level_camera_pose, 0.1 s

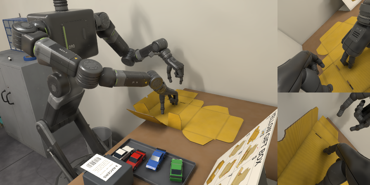R 130 576 1054, 14 99 -8, 63 -3 78, 96, tips 15 -13 123, 23 105 124, 6 108 125, -10 40 67, -21 39 60. L 182 475 1171, 7 100 -5, -73 8 68, 32, tips 15 -14 124, 15 -79 125, 6 -43 74, -10 -40 66, -22 -39 60. Base. Camera 1390, -2 41 91, 100 5 0
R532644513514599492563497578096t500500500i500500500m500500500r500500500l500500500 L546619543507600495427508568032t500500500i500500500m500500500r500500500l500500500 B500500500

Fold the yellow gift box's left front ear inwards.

R532646513513599491563499578090t499506502i501505497m502497501 L537620555516598488423520561032l501500500
